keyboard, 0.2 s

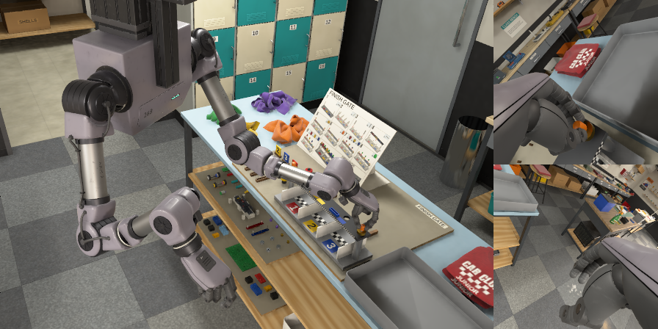R -36 879 744, 0 100 0, 86 0 -51, 43, tips 15 18 124, 23 76 125, 5 76 125, -11 40 65, -27 38 59. L 417 1024 1165, 1 100 -1, -100 1 1, 8, tips 15 -35 124, 21 -59 125, 5 -57 125, -12 -43 56, -28 -40 51. Base. Camera 1203, 2 57 82, 100 -4 0

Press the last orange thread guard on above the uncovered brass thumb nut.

R> x1 L> thumb -1 7 1 index 0 -5 2 middle 0 -5 2
